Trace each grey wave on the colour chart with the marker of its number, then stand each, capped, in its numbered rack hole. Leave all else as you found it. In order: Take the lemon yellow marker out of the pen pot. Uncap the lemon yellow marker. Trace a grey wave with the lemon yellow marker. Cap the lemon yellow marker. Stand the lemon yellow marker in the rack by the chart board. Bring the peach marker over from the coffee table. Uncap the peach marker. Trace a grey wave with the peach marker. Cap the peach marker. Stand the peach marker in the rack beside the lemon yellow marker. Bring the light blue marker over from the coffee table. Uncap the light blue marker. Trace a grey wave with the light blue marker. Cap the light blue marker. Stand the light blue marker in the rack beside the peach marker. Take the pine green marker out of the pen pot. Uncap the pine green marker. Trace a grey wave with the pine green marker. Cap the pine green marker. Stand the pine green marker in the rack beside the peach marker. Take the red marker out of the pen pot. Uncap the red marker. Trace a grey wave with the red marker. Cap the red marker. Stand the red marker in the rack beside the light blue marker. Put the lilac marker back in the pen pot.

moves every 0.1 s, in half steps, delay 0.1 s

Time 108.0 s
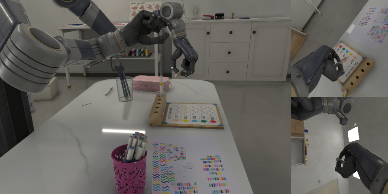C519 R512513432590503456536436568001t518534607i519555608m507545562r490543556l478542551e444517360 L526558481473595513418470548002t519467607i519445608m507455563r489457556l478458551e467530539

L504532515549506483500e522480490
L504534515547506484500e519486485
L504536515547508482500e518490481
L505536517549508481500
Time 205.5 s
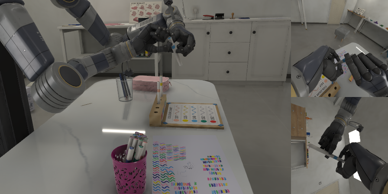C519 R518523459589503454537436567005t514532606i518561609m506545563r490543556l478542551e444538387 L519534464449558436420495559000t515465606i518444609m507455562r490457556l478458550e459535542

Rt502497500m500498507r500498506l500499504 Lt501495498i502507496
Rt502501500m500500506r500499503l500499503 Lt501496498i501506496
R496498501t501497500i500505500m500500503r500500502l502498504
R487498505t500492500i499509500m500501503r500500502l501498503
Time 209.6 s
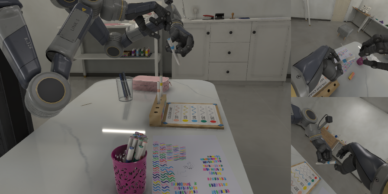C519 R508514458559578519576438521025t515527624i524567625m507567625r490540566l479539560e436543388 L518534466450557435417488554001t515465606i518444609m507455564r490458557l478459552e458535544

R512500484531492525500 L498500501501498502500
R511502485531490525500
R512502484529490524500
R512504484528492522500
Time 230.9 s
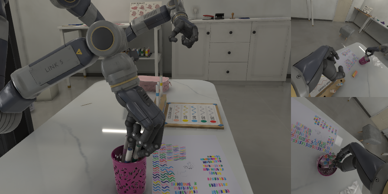C519 R488569371472596501592527471003t516536624i523552624m506556626r490540560l479540554e410548376 L525528480450557435416487553014t517474606i517433608m507457574r490460566l479461560e461529549

R502490499m500494497r500501497l500501498 L491502473505502495500
R506474498t498508498l500501498 L486504460507502494500
R510454499r500501498e530476463 L487506456509502494500e505498495
R513432501499500496500 L489504466
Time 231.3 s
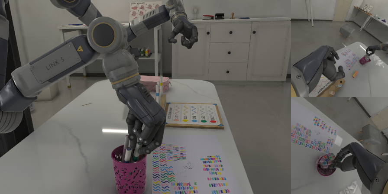C519 R489567371472596501592527471003t516537624i523552624m506556626r490541558l478541552e411547375 L524528477451560437416488553014t517474606i517433608m507457574r490460566l479461560e462530547

R509416502497498490500 L494502485
R498406509494498479500r499502499
R483404513490498463500
R475414523489496457500t498508497
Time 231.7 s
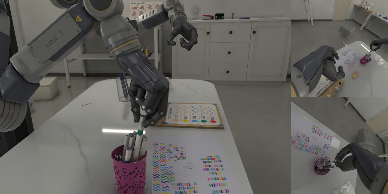C519 R491549372480598499594519471003t516537624i523552624m506557626r490542556l478542551e417542368 L522529471452563439416488554014t517474606i517433608m507457574r490460566l479461560e462530547

R481430540494492460500t499510497m500493497
R497450559501490465500m499492496e483516523
R512470578508486473500
R524482591511484479500
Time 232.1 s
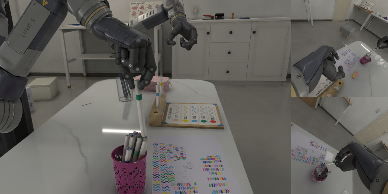C519 R489533380511599495596488476003t515537624i523552624m506557626r489543556l478542551e412545372 L522529471452563439416488554014t517474606i517433608m507457574r490460566l479461560e462530547

R527488596513482480500t498507497i500499500m500493497
R527488596516482481500t498505498i500500501
R529488596518480483500e513506517
R531488595521480484500t498506498m500494497e516502512
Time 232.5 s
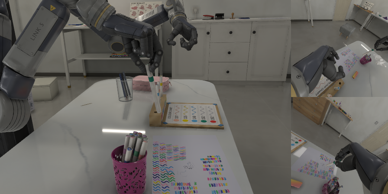C519 R496530401526596506596475487003t515537624i524552625m506557626r489543556l478542551e414548378 L522529471452563439416488554014t517474606i517433608m507457574r490460566l479461560e462529547

R530488593522480488500t498508497i500499499e518500514
R529488596522480488500t498509497m500493496e522498513
R529488596522480490500t499510497m500492496
R530488593523480492500
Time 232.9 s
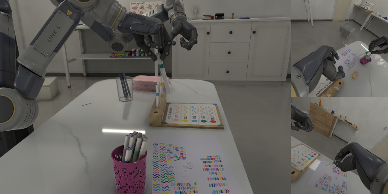C519 R503527424533591526594467497003t515537624i524552624m506557626r489543556l478542551e419548381 L522529471452563439416488554014t517474606i517433608m507457574r490460566l479461560e462529547

R532486593525480493500
R532488591526480495500i499499500
R531488589524480498500
R525490574520484499500e536486505
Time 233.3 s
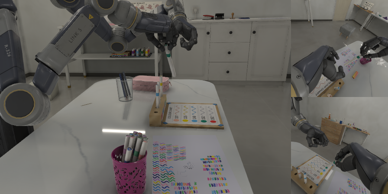C519 R510524445531583547593463505002t515537624i524552624m507557626r489543556l478542551e427546383 L522529471452563439416488554014t517474606i517433608m507457574r490460566l479461560e462530547

R518492553514490498500e523488502
R510494530510494497500e511494503
hold
hold
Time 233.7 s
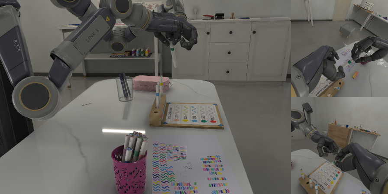C519 R515522459526577558592462509003t515537624i523552625m507557626r489543556l478542551e433544384 L522529471452563439416488554014t517474606i517433608m507457574r490460566l479461560e462529547

R499500498500500500500
hold
R498498499
hold
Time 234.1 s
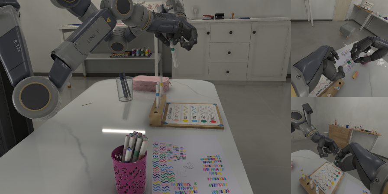C519 R515523459526577559592462510003t515537624i523552625m507557626r489543556l478542551e433544384 L522529471452563439416488554014t517474606i517433608m507457574r490460566l479461560e462529547

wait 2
L495504495
L491508490499500502500
L488514487497498505500
L485518483497496505500
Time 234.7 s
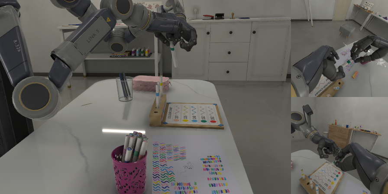C519 R515522459526577559592462510003t515537624i523552625m507557626r489543556l478542551e433544384 L522530470451562439417487554014t517474606i517433608m507457574r490460566l479461560e462530546

L485518481497498503500
L485516483
L486512485
L489508490
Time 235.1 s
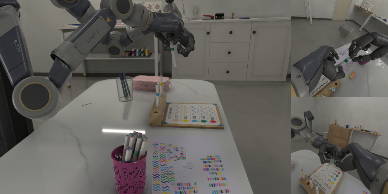C519 R515522459526577559592462510003t515537624i523552625m507557626r489543556l478542551e433544384 L519534466451559437416487553014t517474606i517433608m507457574r490460566l479461560e459534545

L495504495
hold
Ri501500500m499491496
Lt500495500i500505500
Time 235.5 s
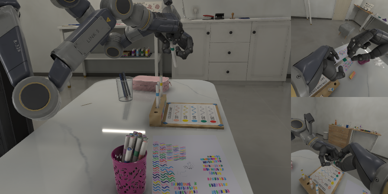C519 R515522459526577559592461510003t515537624i523552625m507557626r489543556l478542551e433544384 L518536465451559437416486553014t517474606i517433608m507457574r490460566l479461560e458535544

hold
Rt499506498i500501500m500492496 Li500505500
Li501505500
Lt500499500i500505500
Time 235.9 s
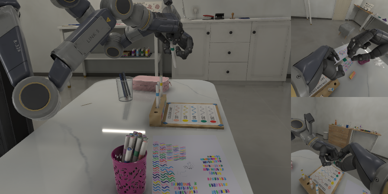C519 R515522459526577559592462510003t515537624i524552625m506557626r489543556l478542551e433544384 L518536465451559437416486553007t517469606i518437608m507457574r490460566l479461560e458535544

Lt501498500i501505500
Lt500497500i500505500
Lt500496500i501505500
Lt500501500i500501499
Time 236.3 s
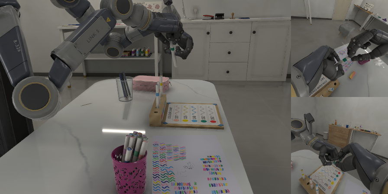C519 R515522459526577559592462510003t515536624i524552625m507557625r489543556l478542551e433544384 L518536465451559437416486553003t518467606i518443608m507457574r490460566l479461560e458535544

Lt501498498i501503497r500500499l500500499
Lt501495497i501506496m500500497r500500497l500500497
Lt501492496i502507496l501500497
Li501507496m500500497r500500497
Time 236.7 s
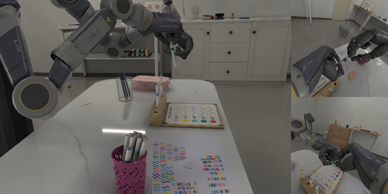C519 R515522459526577559592462510003t515536624i524552625m507557625r489543556l478542551e433544384 L518536465451559437416486553001t518466606i519444608m507457573r490460565l479461559e458535544

Lt500492497i501508496m500500497r500500497l501499497
Lt500493497m500500497
Lm500500497r500500497l500500498
Lm500500497r500500497l500500498
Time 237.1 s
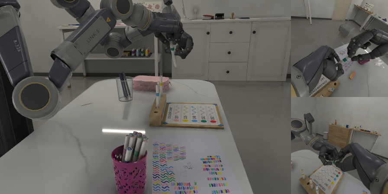C519 R515522459526577559592462510004t515536624i524552625m507557625r489543556l478542551e433544384 L518536465451559437416487553000t518466606i519444608m507457569r490460561l479460555e458535544

hold
Lm500500497r500499498l500499498
Rt500504499m499496498 Lt501494497r499499498
Rt500501500m500499500 Lt500495498i501507497m500499498
Rt500498500i500502500m500502500 Li501506497r499499499l500499499
Rt500497500i500503500m500503500 Lt500496498m500499499
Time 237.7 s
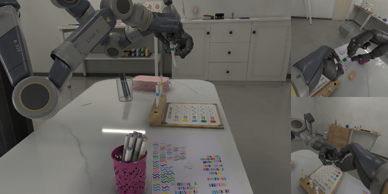C519 R515522459526577559592462510004t515536624i524552625m507557625r489543556l478542551e433544384 L518536465451559437416486553000t518466606i519445608m507457564r490459557l479460552e458535544

Rt500496500i500505500m500504500 Li501505497m500499499r500499499l500499499
Rt500493500i500509501m500506500r500499502l500499501 Lr500498499
Rt500495500i500508501r501496503l500500503
Rt500498500i500506501r500499505l500499504
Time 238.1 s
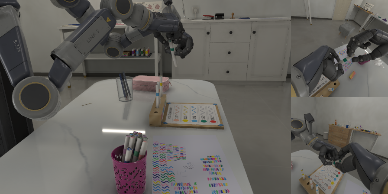C519 R515522459526577559592461510014t515531624i524558625m507562626r490543556l478542551e433544384 L518536465451559437416486553001t518466606i519445609m507455563r490458556l478459551e458535544

Ri500503500r500499503l501497504 Lt500497498m500500501
Rr500501505l501498505 Lr500500501l500500501
R497494497t500493500i500508500m499507500r500499505
R493486489t500491500i500510500m499509500
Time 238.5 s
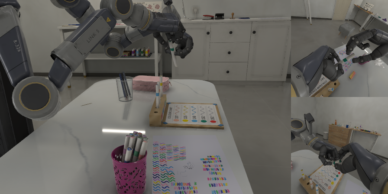C519 R515522459526577559592461510021t515529624i524564625m507565626r490541561l478539556e433544384 L518536465451559437416486553001t518466606i519445609m507455563r490457556l478458551e458535544

R489474480r500500502l500500501
R486462471r500500501
R486462471t500498500r500500501
R488470478l501500501
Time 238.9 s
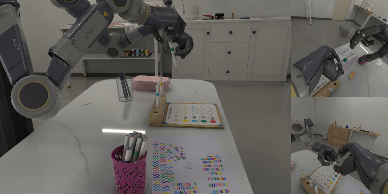C519 R513518456526577559592461510038t515521624i524573625m506573626r490540565l478539559e434542382 L518536465451559437416487553001t518466606i519445609m507455564r490457557l478458552e458535544

R492482486
R496490493
hold
hold
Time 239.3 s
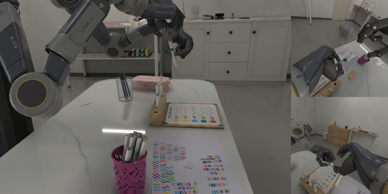C519 R511513451526577559592461509040t515520624i524574625m506574626r490540566l479539560e435541380 L518536465451559437416486553001t518466606i519445609m507455564r490457557l478458552e458535544

hold
R498500501t500499500i500502500m500500499
Rt500492501i498509502m500491495
Rt500481501i495521501m499475477
Rt500474500i493526499m500473462
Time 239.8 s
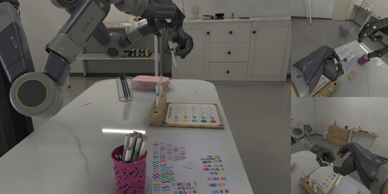C519 R511513451526577559592461510044t515515625i523580627m506568622r490540566l479539560e435541380 L518536465451559437416486553001t518466606i519445609m507455564r490457557l478458552e458535544

Rt500476497i494521496m501482459
Ri496511497m501494476
Rm500499488
Rm500499495
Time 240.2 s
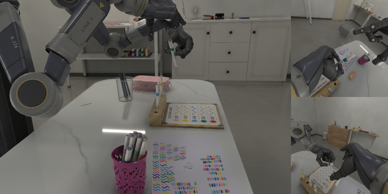C519 R511513451526577559592461510070t515489623i516603625m506544579r490540566l479539560e435541380 L518536465451559437416486553001t518466606i519445609m507455564r490457557l478458552e458535544

Rt500499500m500500496
Rt500504501i500498500
R496500501497500497500t500516502i499490502
R495498505492502494500t500517499i499488501
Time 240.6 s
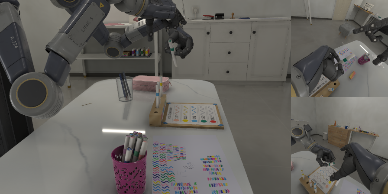C519 R511513451526577559592462510071t515488623i515605624m506544574r490540566l479539560e435541380 L518536465451559437416486553001t518466606i519445609m507455564r490457557l478458552e458535544

R492498510484506488500t500514495i500485495
R487500514477508481500t500510489i500488492
R484500517473508476500t501511485i501487483 L500498500501500498500
R486498518471508475500t501510488i501489487 L500496500
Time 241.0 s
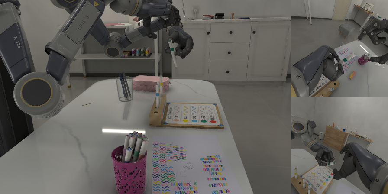C519 R510513453537580546587453512040t515510617i515584619m506544574r490540566l479539560e435541382 L518536465451560437416487553001t518466606i519445609m507455564r490457557l478458552e458535544

R486500518471508476500t502513492i502490491
R486502518471508476500t501510497i501490498e509500510 L498498501
R486502518471510475500t501505499i501495500 L498498501499502498500
R486502516471510475500i501495500
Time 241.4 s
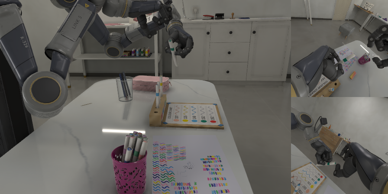C519 R508513457555580525578440519019t517524607i517570608m506544574r490540566l479539560e437542385 L518535465451560437416487553001t518466606i519445609m507455564r490457557l478458552e458535544

R486502516471508476500t500499500i500498500 L500498500
R486502518469508477500
R490506517469510475500i500499500 L498498501
R493510514471510475500t500502499i501496499m500500498r500500498l500500498 L498498501
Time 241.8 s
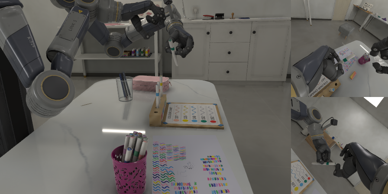C519 R506514459568573506569433527018t517523607i517568608m506544574r490540566l479539560e438542389 L518535465451561437416488553001t518466606i519445609m507455564r490457557l478458552e458535544

R499512511471508476500t500502500i500499500m500500501r500500501l500500499e501500502 L498496501501500498500
R502514508471508476500t500503499i500498499m500499500r500500499e503496497
R503516505471510475500t500501500i499502500m500500501r500500501l500500501
R505516505471510475500t500501500 L500498500500502500500
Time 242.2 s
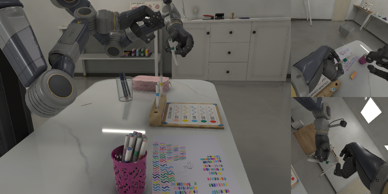C519 R506516461582555484557428540014t517526606i517566607m506543574r490540566l479539559e438542390 L518535466452561438416488553001t518466606i519445609m507455564r490457557l478458552e458534544

R506516507471508476500
R506518507471508476500
R505518505471508475500
R505518505471508475500
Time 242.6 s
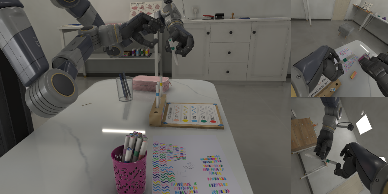C519 R508520462588534468546429553014t517526606i517568607m506544574r490540566l479539559e439542390 L518535466451561438417488554001t518466606i519445609m507455564r490457557l478458552e459534544

R507518504471508476500e516490500
R505516505474508478500e519488501
R505512503479508483500 Lt500497499l501500500
R502510501484506488500
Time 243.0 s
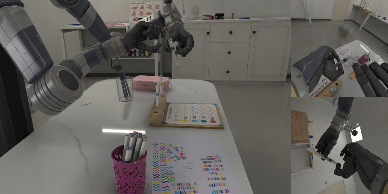C519 R510523463590510458538434565014t517526606i517568607m506544574r490540566l479539559e441541390 L518535466451561438417488554001t518466606i519445609m507455564r490457557l478458552e459534544

R500504500492502492500
hold
R499498498500500500500
hold
hold
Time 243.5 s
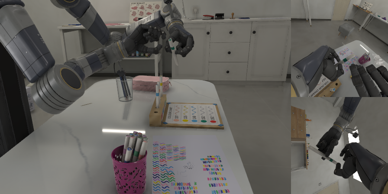C519 R510523463590503456536436568014t517526606i517568607m506544574r490540566l479539559e442540390 L518535466451561438417488554001t518466606i519445609m507455564r490457557l478458552e459534544

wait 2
R503502495
R508504492502500499500
R513502488
R519502487501502498500
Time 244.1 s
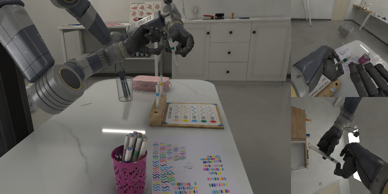C519 R512524463590503456536435567014t517526606i517568607m506544574r490540566l479539559e442540390 L518535466451561438417488554001t518466606i519445609m507455564r490457557l478458552e459534544

R519502487
R518500489502500499500
R514500490
R511500493
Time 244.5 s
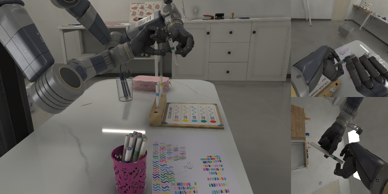C519 R516524460589503455536434566014t517526606i517568607m506544574r490540566l479539559e443539389 L518535466451561438417488554001t518466606i519445609m507455564r490457557l478458552e459534544

hold
R499498498
Rt500504500i500496500
Rt501505500
Ri501495500
